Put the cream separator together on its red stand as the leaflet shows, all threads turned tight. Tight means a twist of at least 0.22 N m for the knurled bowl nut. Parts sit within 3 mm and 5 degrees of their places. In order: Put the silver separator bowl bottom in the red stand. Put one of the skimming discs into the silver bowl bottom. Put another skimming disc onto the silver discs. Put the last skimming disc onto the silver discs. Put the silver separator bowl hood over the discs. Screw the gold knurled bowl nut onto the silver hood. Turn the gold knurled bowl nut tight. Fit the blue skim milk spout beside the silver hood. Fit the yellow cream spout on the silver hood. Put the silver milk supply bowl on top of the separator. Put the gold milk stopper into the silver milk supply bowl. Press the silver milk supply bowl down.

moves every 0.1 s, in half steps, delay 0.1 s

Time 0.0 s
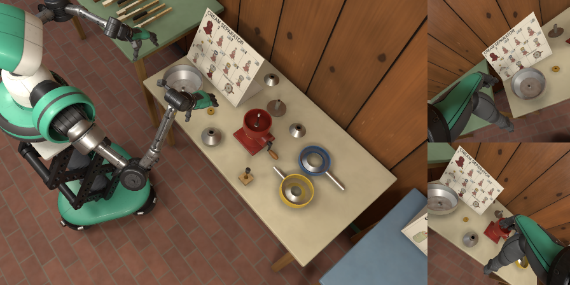C563 R495779427501600501571499571096t515488623i521606624m504606625r487607622l472604602e438790365 L435787506500600500430500429096t515512623i521394624m504394625r487393622l472396602e349756536

hold
B500501498
B500503492
B501507484
B501510476
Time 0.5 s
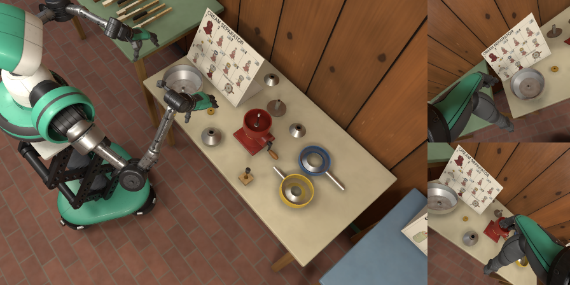C563 R494779426501600501572499570096t515488623i521606624m504606625r487607622l472604602e436790365 L436787505500600500429500430096t515512623i521394624m504394625r487393622l472396602e350756537

B501514468
B501517461
B502520454
B503522447
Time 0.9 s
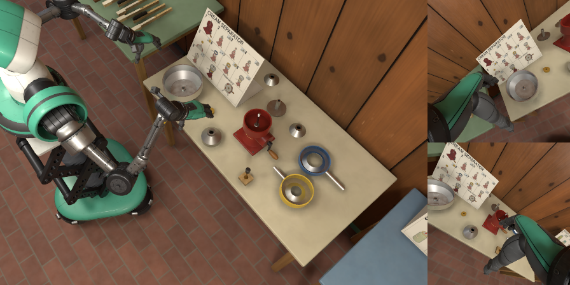C563 R489779415501600500579499562096t515488623i521606624m504606625r487607622l472604602e426790361 L439787500500600500422500438096t515512623i521394624m504394625r487393622l472396602e356756540

B503525440
B503527435
B504529430
B504531426
